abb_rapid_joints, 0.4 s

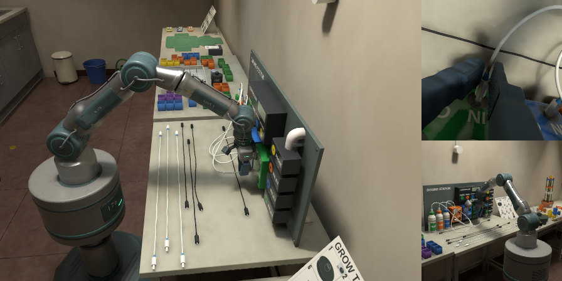R joints -14 43 78 6 56 -14, 670 178 74, 4 10 -99, -41 91 8, 11. Torso joints 85. Base. Camera 821 -759 849, -24 79 -56, 96 30 1
MoveAbsJ [-13.6,42.8,78.2,6.2,55.7,-13.9], vmax, fine, tool0;
g_MoveTo 11.4;
Set_torso [84.9];
Set_base [0.0,0.0,0.0];

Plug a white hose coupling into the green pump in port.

MoveAbsJ [-13.8,43.8,76.3,6.1,56.3,-13.8], vmax, fine, tool0;
g_MoveTo 0.0;
Set_base [0.1,0.1,0.0];
